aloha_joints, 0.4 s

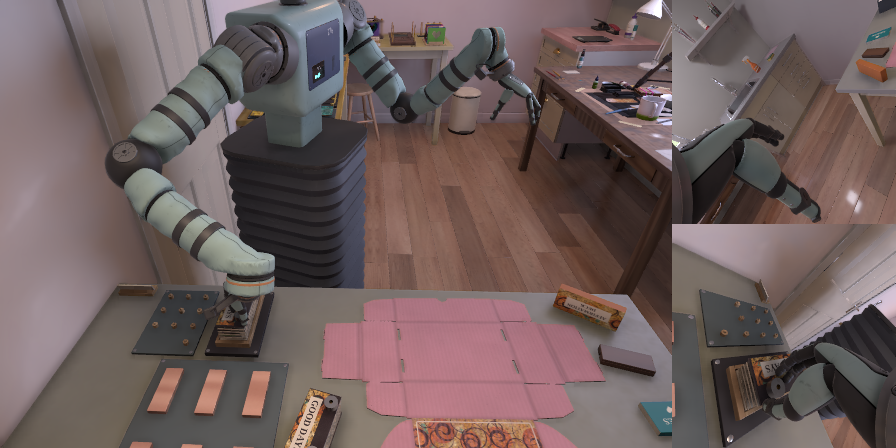R joints -28 63 2 94 125 -123 -109, 98 -511 899, -1 0 -100, -80 60 1, 32, tips 13 17 105, 21 61 105, 5 61 105. L joints 37 3 3 104 45 -128 53, 525 183 1116, 0 0 -100, -100 0 0, 81, tips 13 10 103, 18 -89 104, 3 -90 105. Torso joints 401. Base. Camera 525 -971 1519, -34 75 -57, 92 40 -3
[0.644, 0.047, 0.056, 1.821, 0.789, -2.242, 0.922, 1.00, 0.013, 0.010, 0.103, 0.018, -0.089, 0.104, 0.003, -0.090, 0.105, -0.489, 1.106, 0.038, 1.643, 2.188, -2.146, -1.897, 0.40, 0.013, 0.017, 0.105, 0.021, 0.061, 0.105, 0.005, 0.061, 0.105, 0.401, 0.000, 0.000, 0.000]

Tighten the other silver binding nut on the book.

[0.644, 0.045, 0.057, 1.823, 0.791, -2.245, 0.923, 1.00, 0.013, 0.010, 0.103, 0.018, -0.089, 0.104, 0.003, -0.090, 0.105, -0.475, 1.093, -0.048, 1.855, 1.924, -2.355, -2.198, 0.39, 0.013, 0.017, 0.105, 0.021, 0.062, 0.105, 0.005, 0.061, 0.106, 0.400, 0.000, 0.000, 0.000]
